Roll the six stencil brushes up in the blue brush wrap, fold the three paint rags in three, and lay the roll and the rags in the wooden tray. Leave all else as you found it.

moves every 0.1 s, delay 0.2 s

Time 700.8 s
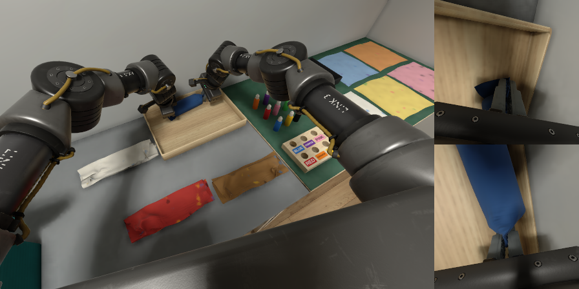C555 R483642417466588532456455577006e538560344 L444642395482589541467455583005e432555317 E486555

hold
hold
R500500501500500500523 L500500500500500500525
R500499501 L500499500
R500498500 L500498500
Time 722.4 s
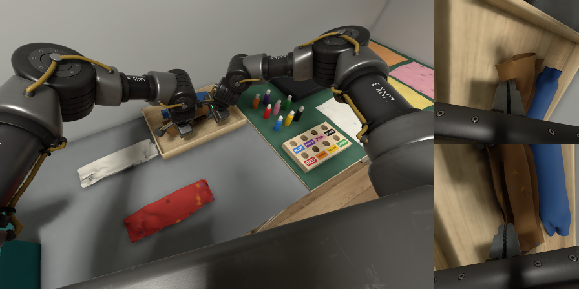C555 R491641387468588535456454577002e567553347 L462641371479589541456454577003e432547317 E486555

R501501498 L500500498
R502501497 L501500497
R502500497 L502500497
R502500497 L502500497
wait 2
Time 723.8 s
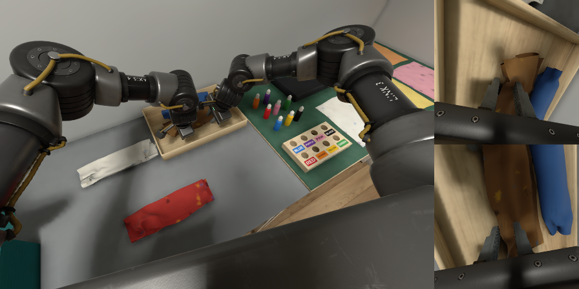C555 R493640385468589534456455578025e569552347 L463640368479589541456454577026e432546317 E486555

R501494498 L501494497
R502492496 L502492496
R502489495 L503490496
R503487494 L504488494
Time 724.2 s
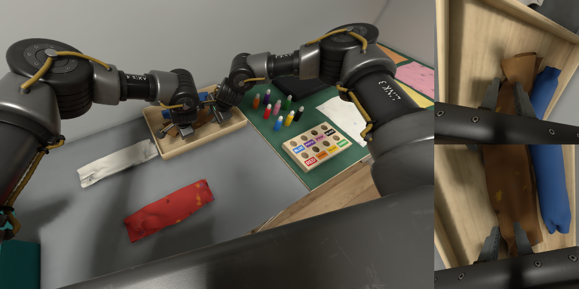C555 R493638384468589534456455578025e570551347 L464638367479589541456454577026e431545317 E486555

R504484494 L504484493
R505481492e505483500 L504480492
R505479491 L505479491
R505479490 L506479490e503480498
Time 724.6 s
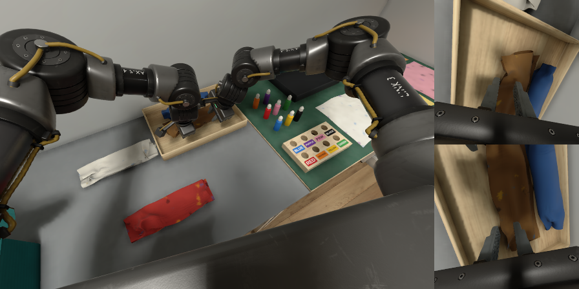C555 R495632381468589534456455578025e573546347 L465632364479589541456454577026e431540317 E486555

R505482491 L505482492e506480498
R503488495 L503488495e504484498
hold
hold
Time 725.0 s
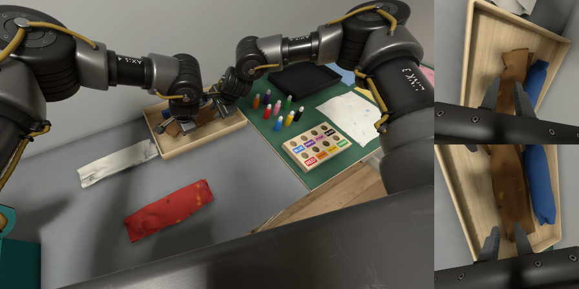C555 R497625378468589534456454577025e575541346 L467625361479589541456454577026e432534316 E486555

hold
hold
hold
R500495500e499496500 L501495500e501496500
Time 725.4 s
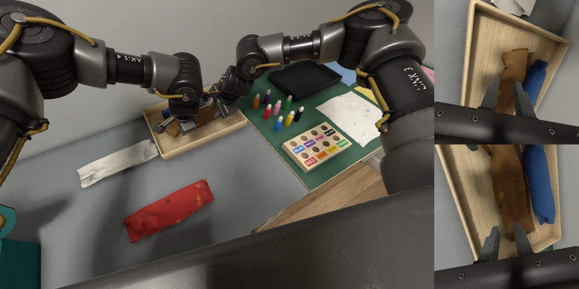C555 R497625378468589534456455578025e575541346 L467625361479589541456454577026e433533316 E486555

R500488500e499489500 L500488500e501488500
R499479500e500481500 L500479500e500480500
R500472499e500475500 L500473499e499475500
R500471499e500473500 L500472499e499474500
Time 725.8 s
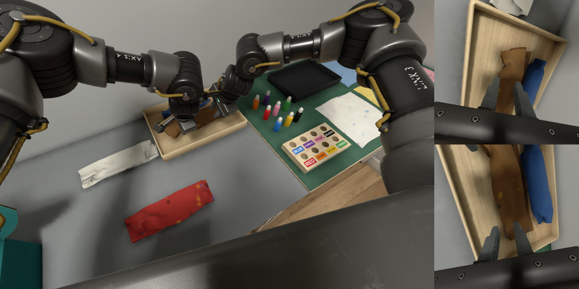C555 R497624378468589534456455578025e575540346 L467625361479589541456454577026e433532316 E486555

R500474500e500474500 L499474499e500475500
R500476500e499476500 L499476500e500476500
R500477500e499478500 L500477501e500477500
R500480500e499480500 L500480500e501479500
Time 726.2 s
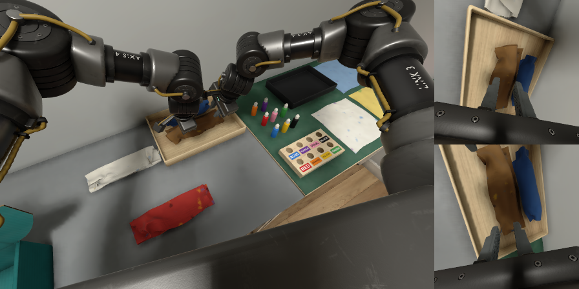C555 R497623378468589534456455578025e575540346 L467624361479589541456454577026e432532316 E486555

R500485500e499484500 L500485500e501483501
hold
hold
L500501500
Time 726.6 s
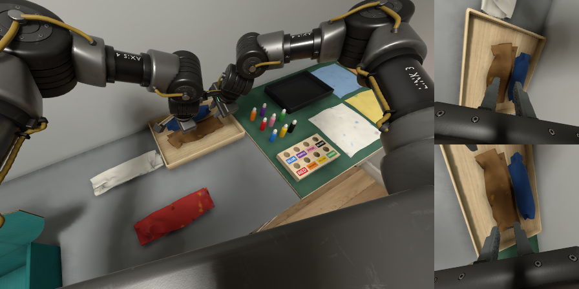C555 R497625378468589534456455577025e575541346 L467625361479589541456454577026e433533316 E486555

hold
hold
hold
B498500507
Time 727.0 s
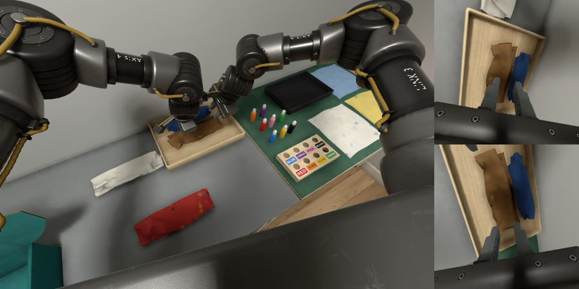C555 R497625378468589534456455578025e575541346 L467625361479589541456454577026e433533316 E486555

B494500522
R498500499 L499500499 B489500539
L497499498 B487499547
B488500542
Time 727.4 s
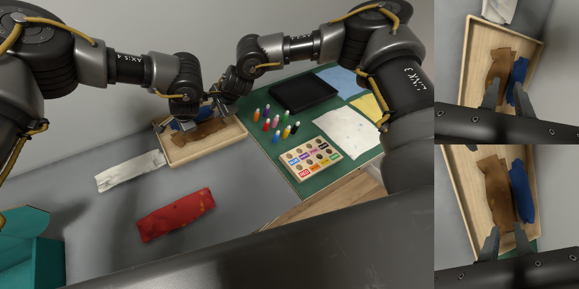C555 R496625377468589534456455578025e575541345 L467625361479589540456454578026e432533315 E486555

B493500525
L503500501
R505502503
R504501503500500500500 L504501502
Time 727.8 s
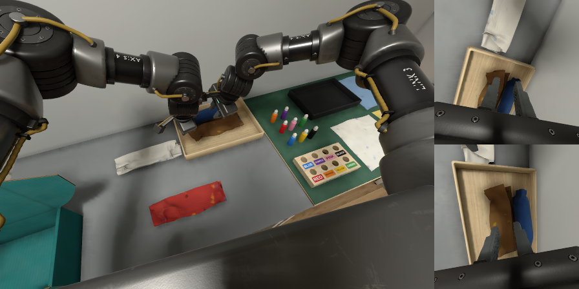C554 R497625378469589534456455577025e576541347 L467625362480589541456454577026e433533317 E486555

hold
hold
hold
hold
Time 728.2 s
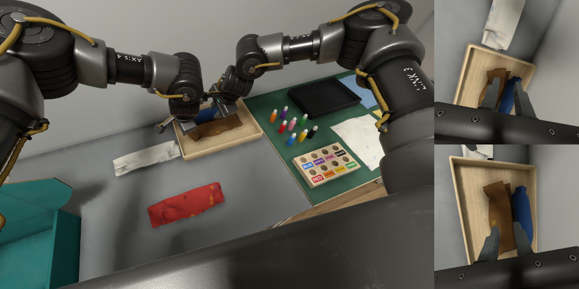C555 R497625378469589534456455577025e575541346 L467625361479589541456454577026e433533316 E486555

hold
hold
hold
hold
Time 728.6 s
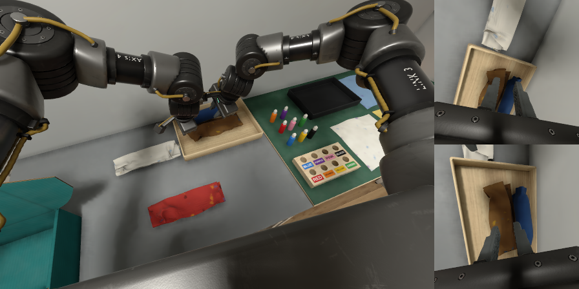C555 R496625378469589534456455577025e575541346 L467625361479589541456454577026e432533316 E486555

R499502492499501500511 L498502492498501500510
R499504484497501499500 L497504485497501499500
R498507474495502499500 L495507476495502499500e491491498
R497508467493503498500 L492508470493502499500e492490498
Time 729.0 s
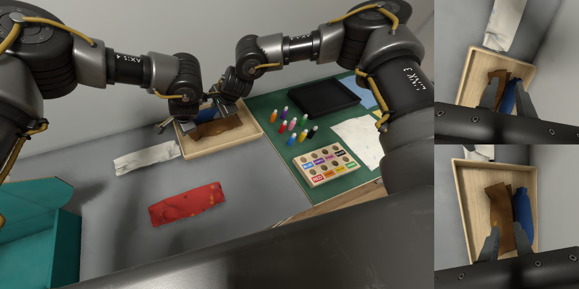C555 R496626375469589533456456579036e574541346 L467626358480590539457456579036e431533316 E486555

R496510459492503498500 L490510462491503499500e486494498
R496511454491503497500 L490511457491503498500e479500498
R495513451490504497500 L489513453490504497500e477504498
R495513449490505497500 L489513452489504497500e477506498
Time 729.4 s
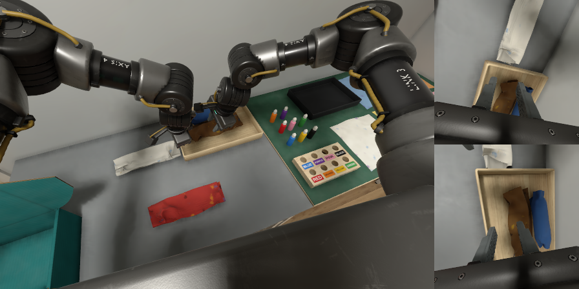C555 R495629360473593525459466584036e570542347 L463630344483594530459465584036e426531315 E486555

R495514448490504497500 L489514451489504497500e478508498
R496514448490504496500 L490514452489504497500
R498516449490503496500 L493516452490503498500
R498518450491502497500 L496518452491501498500
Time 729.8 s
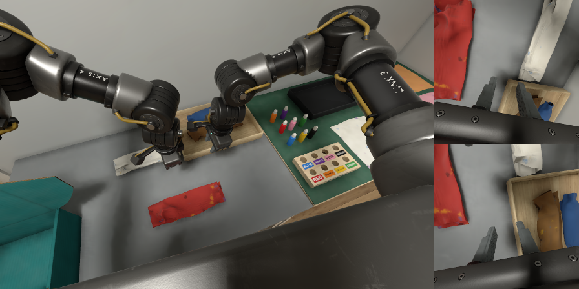C555 R493635339478597513463479591036e562545347 L459635325488598517463480591036e417534314 E486555

R500520452492501497500e478515499 L498520453492501498500
R500519455493500497500 L499519456492501498500
R500518459494500498500 L499518459493501498500
R499516462494501498500 L499516463494500498500e502517501
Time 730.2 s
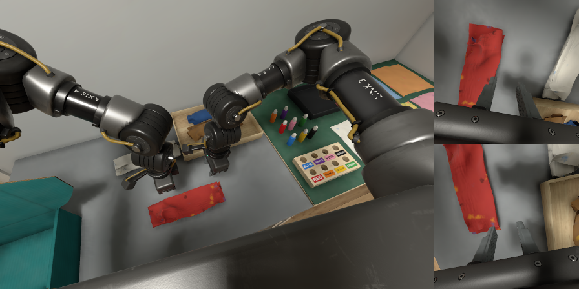C555 R492643320482598503464491593036e553551347 L457643306491599506465491593036e414542315 E486555

R500515467495501498500 L500515468495500499500
R501514472496500498500 L502514472496500499500
R503515479 L502515478497500499500
R503514484498500500500 L503514484
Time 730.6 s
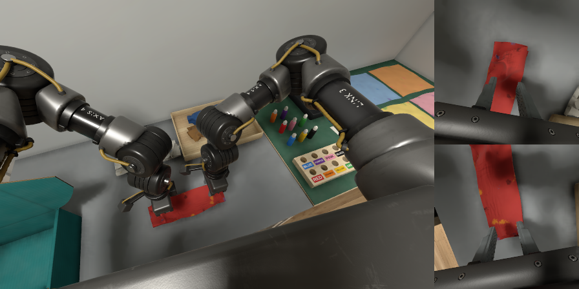C555 R492649306485599496465498594036e546559346 L457649293493600499464498593036e415549315 E486555

R503513489499500500500 L503512489499500500500
R503510492 L503510492
L502506496
R500502498
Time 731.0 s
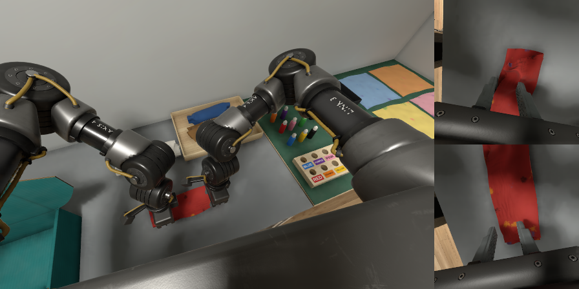C555 R494654301485599495465500594036e545565344 L458654288494600498465500594036e417555315 E486555

hold
hold
hold
R502505499 L503506501501500499500
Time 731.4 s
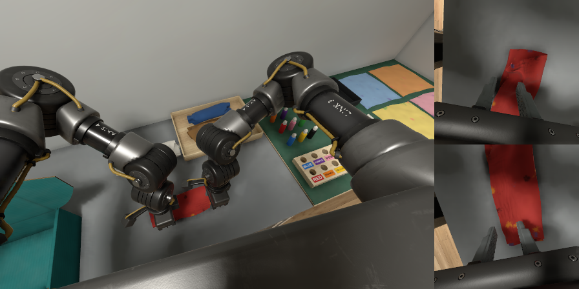C555 R494655301485599495465500594036e544565344 L459655287494600498465500594036e417556315 E486555

R503511499500499499500 L506511502501500498500
R503515498 L507515501501499497500
R501514499501499499500 L507514502
R501513499 L505513501501499498500
R501511499 L504512501
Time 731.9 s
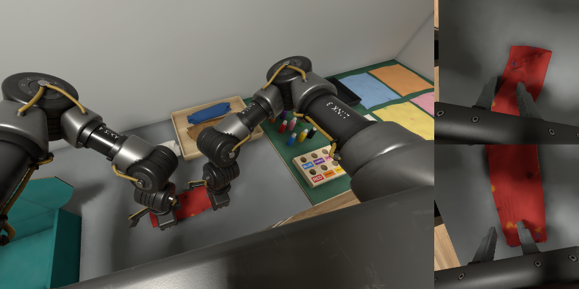C555 R494659300486599495464500593036e544569343 L461659288496600499464500593036e417561314 E486555

R501510499 L502511500
R501509500 L502509500500500499500
R500507500 L501506500
R500505500 L500505500
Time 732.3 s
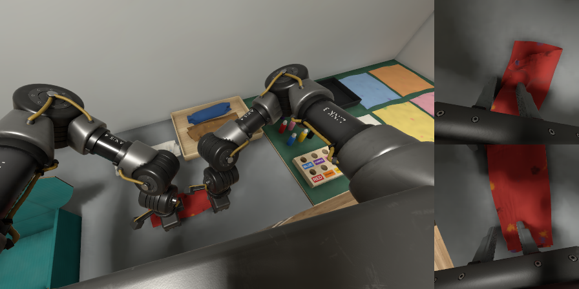C555 R495664300487599495463500593036e545573343 L462664288498600499463500593036e416565314 E486555

hold
hold
hold
R500501500
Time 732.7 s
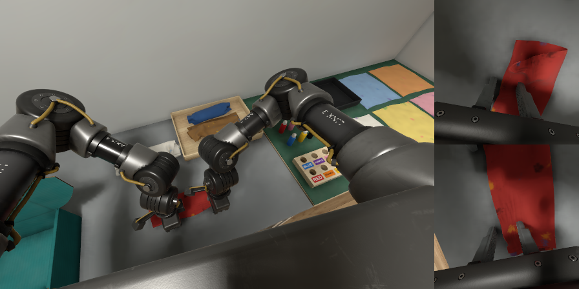C555 R495665300487599495464499593036e545574342 L462666289498600499463500593036e416566313 E486555

Re497497500
hold
hold
hold
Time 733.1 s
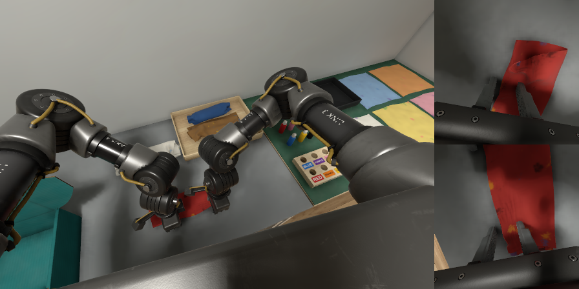C555 R495665300487599496464499593036e545573343 L462665289498600500463500593036e416566313 E486555

R500500501499500499497 L500500501500500500497
R500500501499500499496 L500500501500500500496
R499501501500500500497
R499501501 L500500501500500500497
R499500501500500500497 L499500502
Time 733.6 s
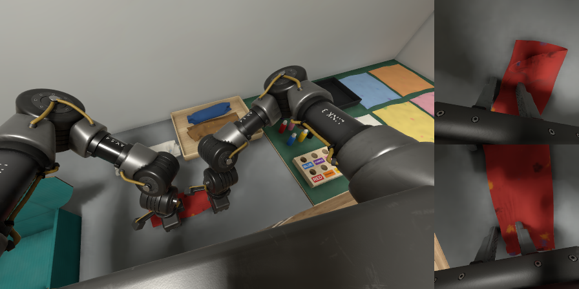C555 R495665300488599495464500593030e544573343 L462665289498600500463500593032e416566313 E486555

R499500502 L499501502500500500497
R499501502500500500497 L499501502
R499501502 L500500501500500500497
R500501502500500500497 L499500502
